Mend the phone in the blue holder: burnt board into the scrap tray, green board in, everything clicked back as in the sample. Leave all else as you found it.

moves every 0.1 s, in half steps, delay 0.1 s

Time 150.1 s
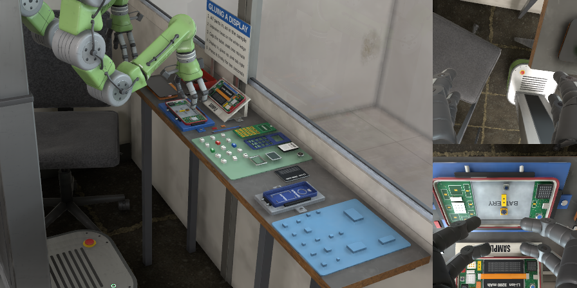C529 R498727721514599509449500586042t518466636i518523631m482524631r482477630e443689659 L431719791500600500559500419126t518574647i518426647m482426647r482574647e386681733

Rt500508495i500493500m500489500r500510500
Rt500506499i500495500m500495500r500505500
Rt500505500i500496500m500496500r500503500
Rt500507500
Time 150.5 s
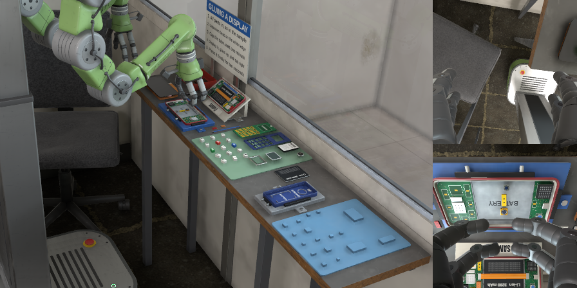C529 R498727721514599509449500586026t518475631i518516631m482515631r482485630e443689659 L431719791500600500559500419126t518574647i518426647m482426647r482574647e386681733

Rt500507500
Rt500507500
Rt500506500
R499500498500502498500t500501499i500498499m500498499r500502499
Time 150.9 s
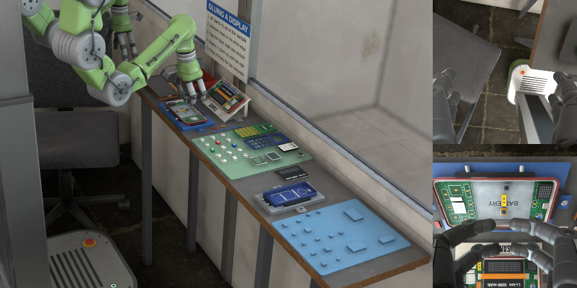C529 R498727721514599509449500586015t518483631i518513631m482514631r482487630e443689659 L431719791500600500559500419126t518574647i518426647m482426647r482574647e386681733

R499502498500504498500t500503498i500494497m500494497r500506497
R499504498t500502500i500501500m500501500r500499500
R500504500i500502501m500502501r500498501
R500504500
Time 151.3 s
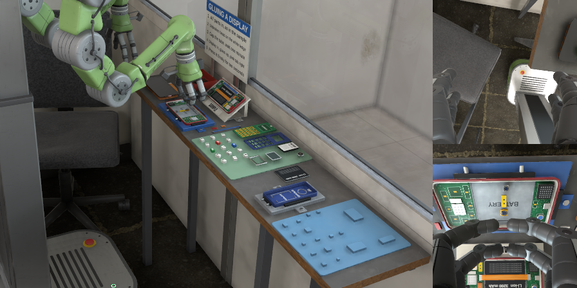C529 R498728721515598508451500587010t518486630i518512630m482512630r482488630e443690658 L431719791500600500559500419126t518574647i518426647m482426647r482574647e386681733

R499506498
R499506498
R499504498
R499504498
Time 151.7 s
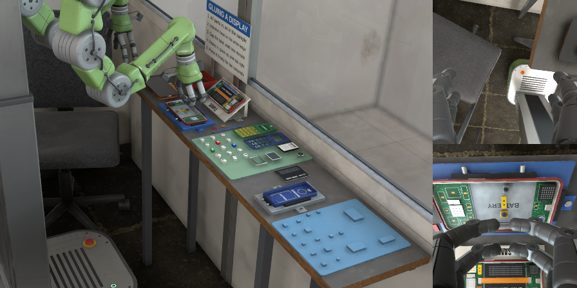C529 R498729721515598508451500587011t518487631i518513631m482513631r482487630e443690658 L431719791500600500559500419126t518574647i518426647m482426647r482574647e386681733

R499504498
R500504498
R500504500
R498510500
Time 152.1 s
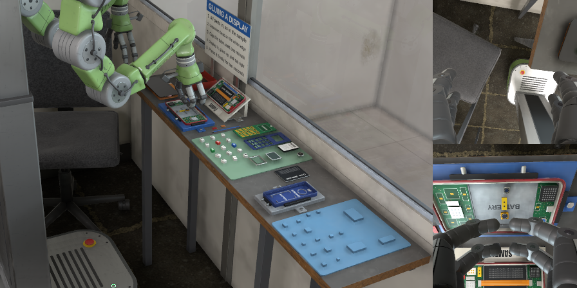C529 R499731721515598508451500587011t518487631i518513631m482513631r482487630e443690658 L431719791500600500559500419126t518574647i518426647m482426647r482574647e386681733

R499518498
R499518498
R500512500
R500506500
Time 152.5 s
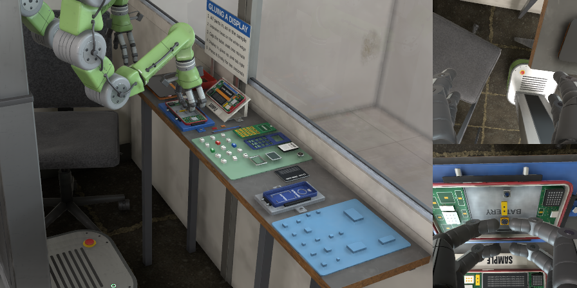C529 R498734721515598508451500587011t518487631i518513631m482513631r482487630e442691657 L431719791500600500559500419126t518574647i518426647m482426647r482574647e386681733

R499504498
hold
hold
Rt500504500i500497500m500497500r500503500
Rt500505500i500495500m500495500r500505500
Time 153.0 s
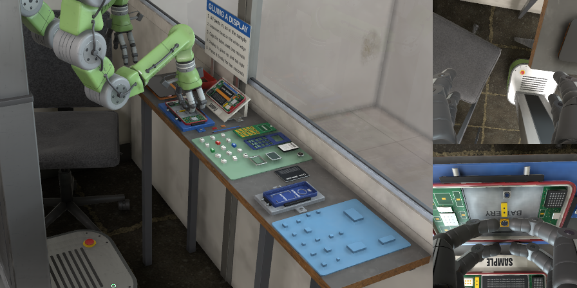C529 R499735721515598508451500587011t518487631i518513631m482513631r482487630e442691657 L431719791500600500559500419126t518574647i518426647m482426647r482574647e386681733

Rt500505500i500495500m500495500
Rt500499500i500500499m500495500r500505500
Ri500500499m500495500r500505500
Rt500501499i500497499m500499499r500501500
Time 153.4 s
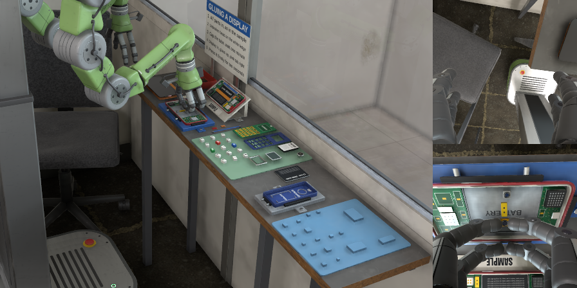C529 R498735721515598508451500587006t518490631i518511631m482508631r482492630e442691657 L431719791500600500559500419126t518574647i518426647m482426647r482574647e386681733

Rt500504498i500493498m500496497r500504497
Ri500494498
Ri500494497m500496497
Rt500505498
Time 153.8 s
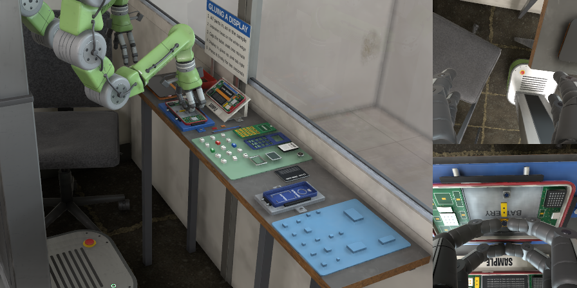C529 R498735721515598508451500587006t518489631i518511631m482506630r482494630e442691657 L431719791500600500559500419126t518574647i518426647m482426647r482574647e386681733

Rm500496498
Ri500493497m500495498r500504498
Rt500505497i500492496m500495497r500505497
Rt500506496i500491495m500494496
Ri500490495m500493496r500506496
R498496500t500507496i500489494r500507496
R498492500i500488493m500492495r500508495
R500486498t500508495i500487493m500491495r500509495
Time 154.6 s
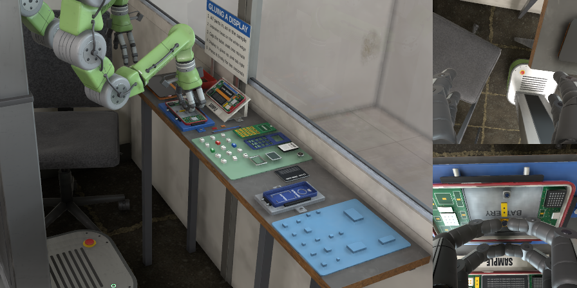C529 R498735721515599508451500587005t518490631i518511631m482506629r482494629e442691657 L431719791500600500559500419126t518574647i518426647m482426647r482574647e386681733

R500482498
Rt500509494i500486492m500490494r500510494
R498496500
hold
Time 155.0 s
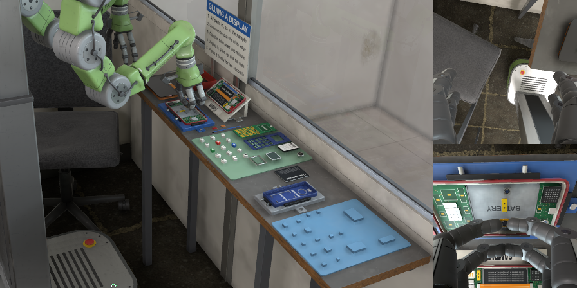C529 R499732721515598508451500587005t518490631i518511631m482506629r482494629e443691658 L431719791500600500559500419126t518574647i518426647m482426647r482574647e386681733

hold
R512494485
R524490469
R536492456
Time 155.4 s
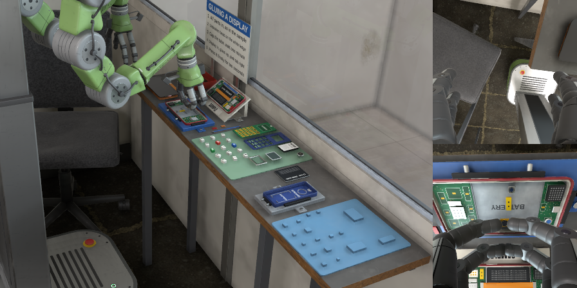C529 R500731719515598508451500587005t518490631i518511631m482506629r482494629e443690657 L431719791500600500559500419126t518574647i518426647m482426647r482574647e386681733

R542498449500502500500
R536506457
R526512472
R512512485
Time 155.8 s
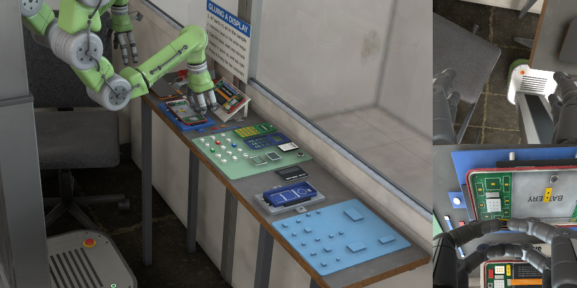C529 R509732709515599509451500587005t518490631i518511631m482506629r482494629e444691655 L431719791500600500559500419126t518574647i518426647m482426647r482574647e386681733

R501510494
R498508500
R498506500
R499508498t501507495i500488492m500492495r500508495
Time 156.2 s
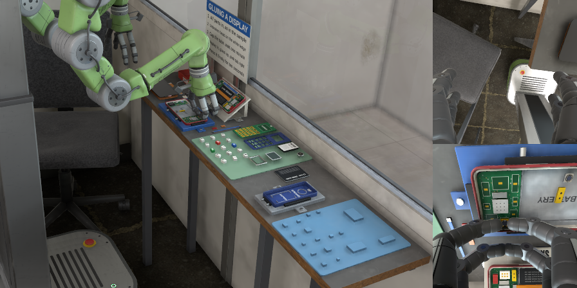C529 R509734709515598508451500587005t518490631i518511631m482506629r482494629e443691655 L431719791500600500559500419126t518574647i518426647m482426647r482574647e386681733

R497510497t501508495i500486491m500491494r500509494
R497512497m500490494r500510494
R497514497
hold
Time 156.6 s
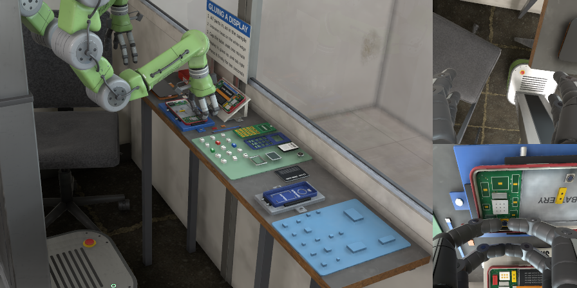C529 R509735709516598509451500587006t519490630i518511630m482506629r482494629e443691655 L431719791500600500559500419126t518574647i518426647m482426647r482574647e386681733

hold
R495516495
R495520495
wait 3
R495522495
R495526495
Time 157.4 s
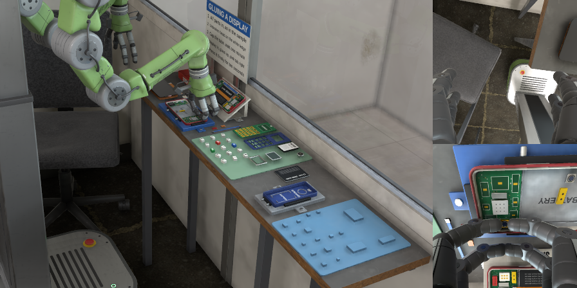C529 R509735709516598508451500587006t519490629i518511630m482506629r482494629e443691655 L430719791500600500559500419126t518574647i518426647m482426647r482574647e386681733

hold
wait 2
R494530492
R494534492
hold
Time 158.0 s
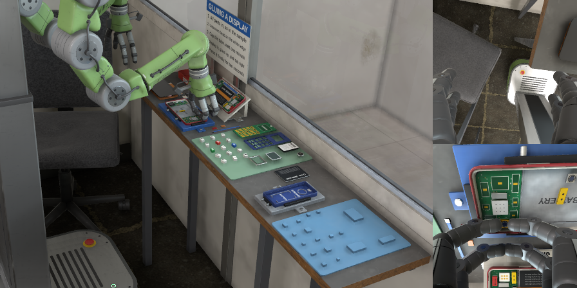C529 R509735709516598508451501587006t519490629i518512629m482506629r482494629e443691655 L430719791500600500559500419126t518574647i518426647m482426647r482574647e386681733

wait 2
R492536492
R492540492
hold
R492540492
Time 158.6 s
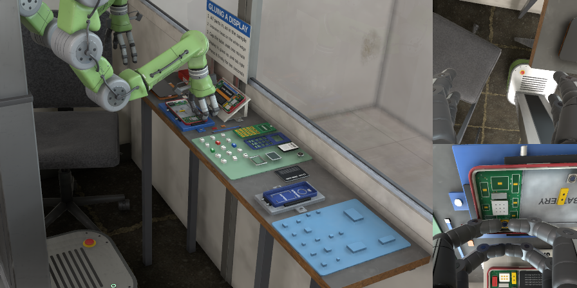C529 R509735709516598507451502587006t519489628i518512629m482506629r482494629e444691655 L430719791500600500559500419126t518574647i518426647m482426647r482574647e386681733

hold
hold
R495520495
R499504498
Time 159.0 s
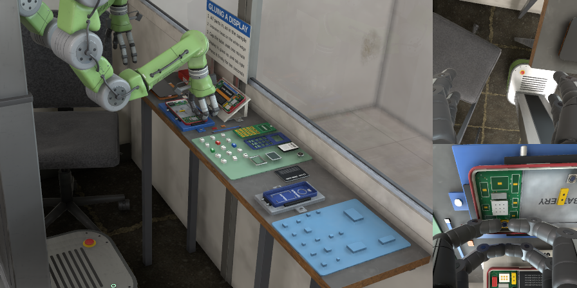C529 R509735709516598507451502587006t519489628i518511629m482506629r482494629e444691655 L430719791500600500559500419126t518574647i518426647m482426647r482574647e386681733

R499498498
R499496498
hold
R499498498
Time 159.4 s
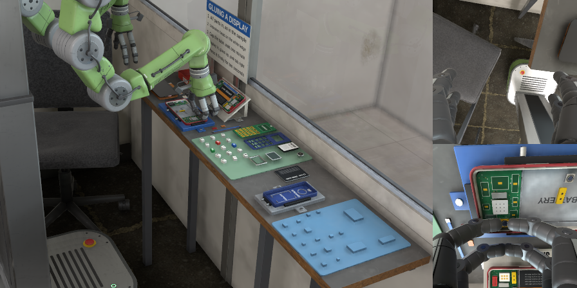C529 R509735709515599508451501587006t519490630i518511631m482506629r482494629e444691655 L431719791500600500559500419126t518574647i518426647m482426647r482574647e386681733

hold
hold
hold
Rt500507496i500489494m500492496r500507496
R499498498t500502499i500496498m500497499r500503499
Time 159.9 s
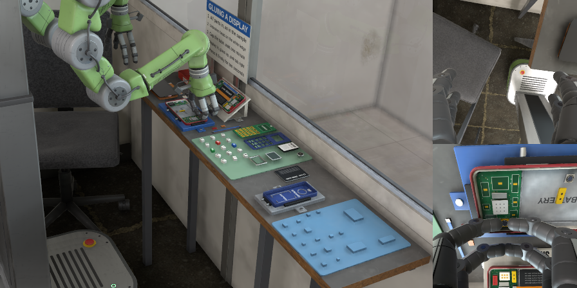C529 R509734709515598508451500587005t519490631i518511631m482506629r482494629e443691655 L431719791500600500559500419126t518574647i518426647m482426647r482574647e386681733

R499496498t500499500i500501500m500501500r500499500
Rt500498500
R498496500t500497500i500502500m500502500r500498500
R495488503t500496500i500504500m500505500r500495500
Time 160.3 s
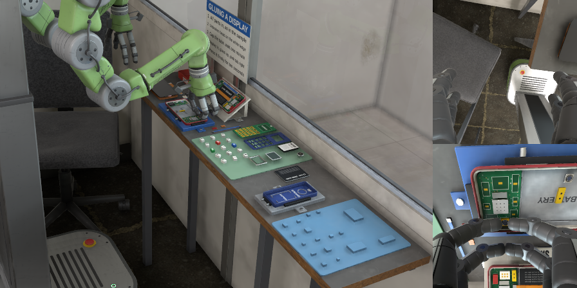C529 R509734709515598508451500587007t519489631i518512631m482507630r482493630e443691655 L431719791500600500559500419126t518574647i518426647m482426647r482574647e386681733

R488478507t499500500i500500499m500504500r500497500
R471484517499500504500t500501500i500498500r500498501
R456494528t500502500m500501501r500499501
R451498531497500503500
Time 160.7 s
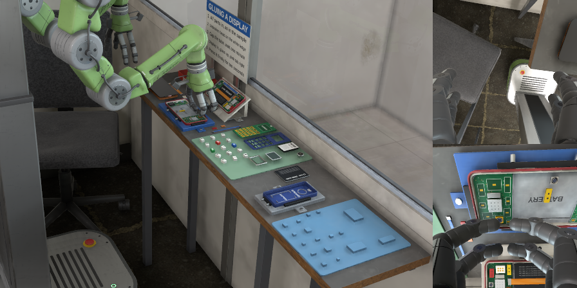C529 R505731712514599508451500587009t519488631i518512631m482511630r482489630e443690655 L431719791500600500559500419126t518574647i518426647m482426647r482574647e386681733

R451500531497500505500
R461504525
R471506517499500504500
R484504506
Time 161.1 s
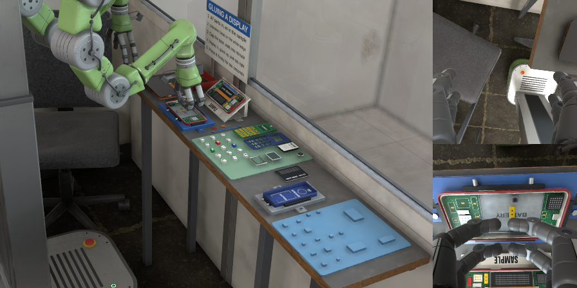C529 R496731718512599506451501587007t519488631i518511631m482511631r482489630e442690657 L431719791500600500559500419126t518574647i518426647m482426647r482574647e386681733

R496502501
hold
hold
R499508498
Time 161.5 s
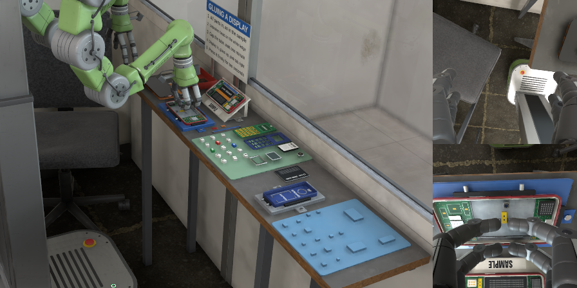C529 R495732719511599506452500587007t519488631i518511631m482511631r482489630e442690657 L431719791500600500559500419126t518574647i518426647m482426647r482574647e386681733

R499516498
R500514498
R500510498
R499506498
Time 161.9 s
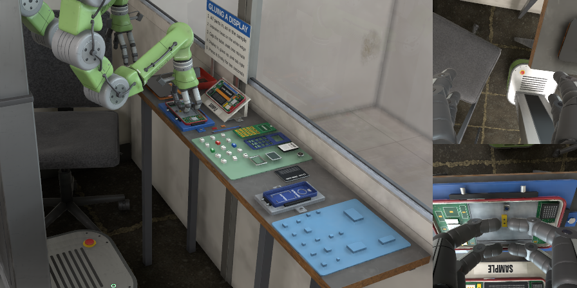C529 R495734719510599506452500587007t519488631i518511631m482511631r482489630e442691656 L431719791500600500559500419126t518574647i518426647m482426647r482574647e386681733

hold
hold
Rt500503500i500497500m500497500r500503500
Rt500505500i500495500m500495500r500505500
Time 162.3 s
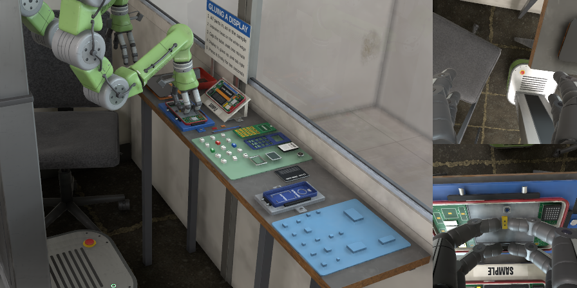C529 R495735719511599506451500587007t519488631i518511631m482511631r482489631e441691656 L431719791500600500559500419126t518574647i518426647m482426647r482574647e386681733

Rt500505500i500495500m500495500r500505500
Rt500499500i500499500m500495500r500505500
Rt500502498i500495497m500497498r500503498
Rt500503497i500494495m500496496r500504496
Rt500505497i500493496m500495496r500505496
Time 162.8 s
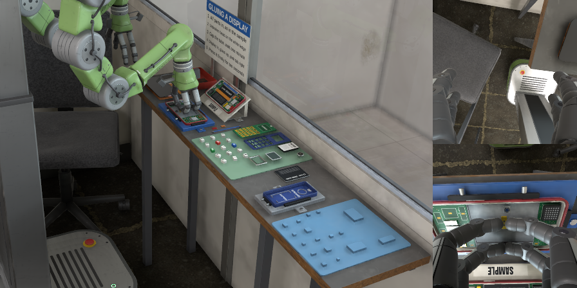C529 R495735719510599506451500587002t519491631i518508631m482507631r482494631e442691656 L431719791500600500559500419126t518574647i518426647m482426647r482574647e386681733

hold
Ri500492496m500494497r500505497
Rt500506497i500491495r500506497
Ri500490494m500493496r500507496
hold
Rt500507496i500488493m500491495r500508495
R500496500
R498492500t500508495i500487492m500490494r500510494
R499486498
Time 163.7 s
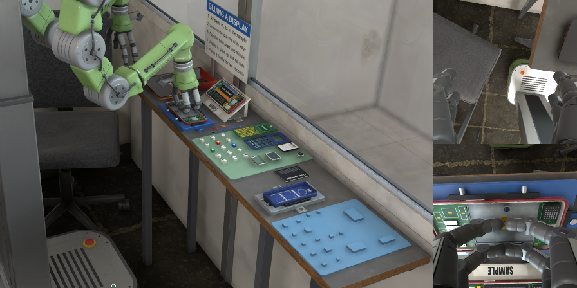C529 R495735719510599506452500587001t519491631i518508631m482505629r482494629e442691656 L431719791500600500559500419126t518574647i518426647m482426647r482574647e386681733

R499484498
hold
R500496500
hold
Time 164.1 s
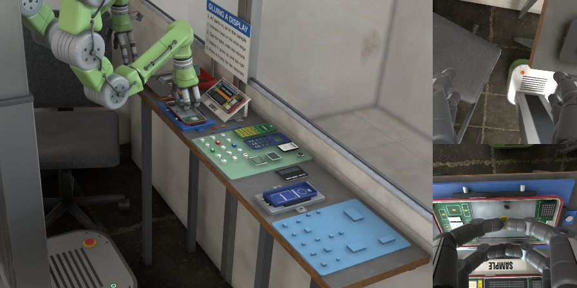C529 R494733719511599506451500587001t519491631i518508631m482505629r482494629e442690657 L431719791500600500559500419126t518574647i518426647m482426647r482574647e386681733

hold
R502494484
R505490466
R508492453
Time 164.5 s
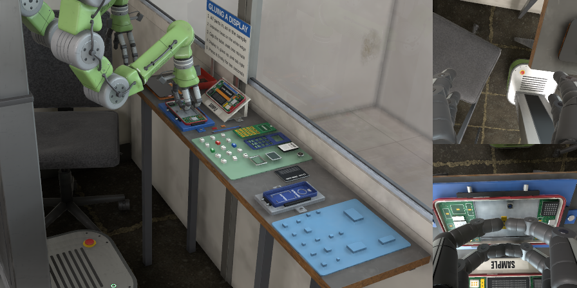C529 R495731716511599506451500587001t519491631i518508631m482505629r482494629e441690655 L431719791500600500559500419126t518574647i518426647m482426647r482574647e386681733

R509498447
R507506456
R505514472
R502514486
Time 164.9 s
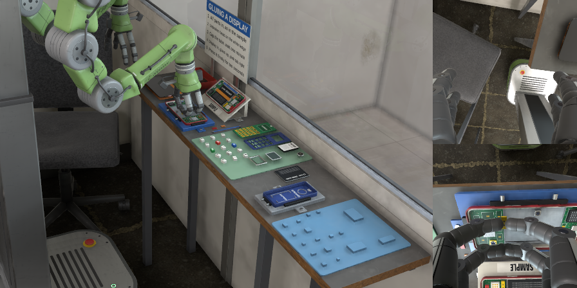C529 R497732707510599506451500587001t519491631i518508631m482505629r482494629e438691651 L431719791500600500559500419126t518574647i518426647m482426647r482574647e386681733

R501508494
R499508498
R498508500
R498506500
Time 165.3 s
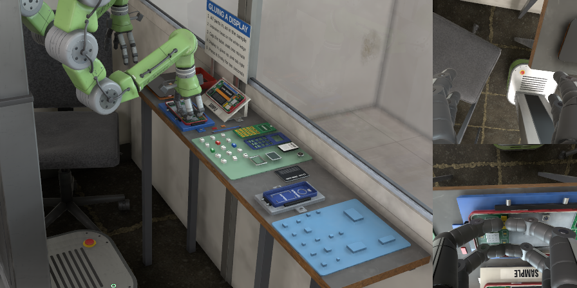C529 R497734706511599506452500587002t519491631i518509631m482505629r482494629e438691650 L431719791500600500559500419126t518574647i518426647m482426647r482574647e386681733

R497510497
R497512497
R497514497500500500500
hold
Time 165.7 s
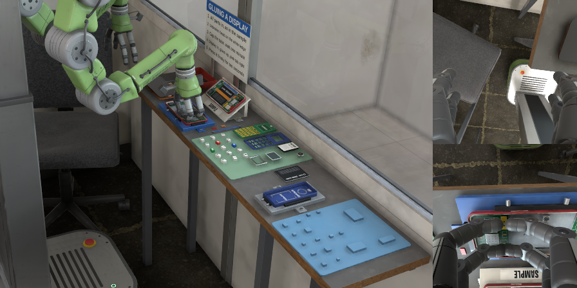C529 R497735706511599506451500587002t519491630i518509630m482505629r482494629e437691650 L431719791500600500559500419126t518574647i518426647m482426647r482574647e386681733

R497512497
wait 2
R497504497
R499498498t500507497i500489495m500492495r500508496
R498496500t500502499i500496498m500497499r500503499
R498496500t500499499i500500499m500501500r500499500
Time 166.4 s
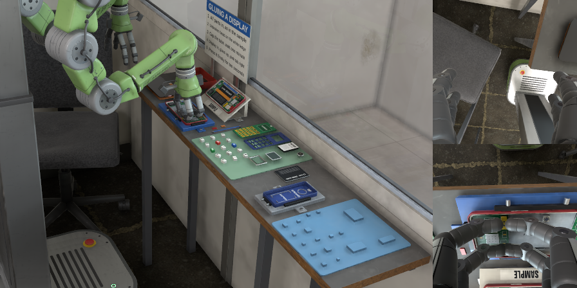C529 R497735706510599506451500587002t519491630i518509631m482505629r482494629e438691650 L431719791500600500559500419126t518574647i518426647m482426647r482574647e386681733

Rt500498499i500501499m500501500
R498494500t500497499i500503499m500502499r500498499
R495486505500500502500t500499500i500503500m500502499r500498499
R490480516499500504500t500499501m500504501r500496501
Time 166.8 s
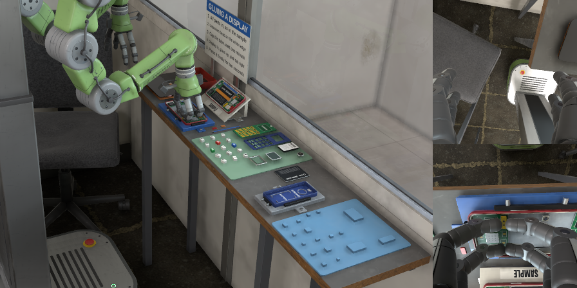C529 R497734706511599506451500587004t519489630i518509630m482507630r482493629e438691650 L431719791500600500559500419126t518574647i518426647m482426647r482574647e386681733

R479486532496500509500m500504501
R470494544493500513500
R471500542493500513500
R477504533496500509500
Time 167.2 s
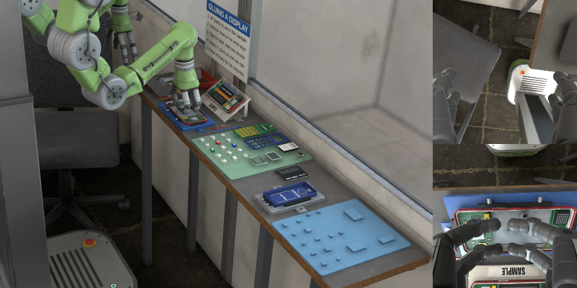C529 R493732713505600503451500587007t519488630i518511630m482511630r482489630e441690655 L431719791500600500559500419126t518574647i518426647m482426647r482574647e386681733

R487504517499500506500
Rr500499500
hold
hold
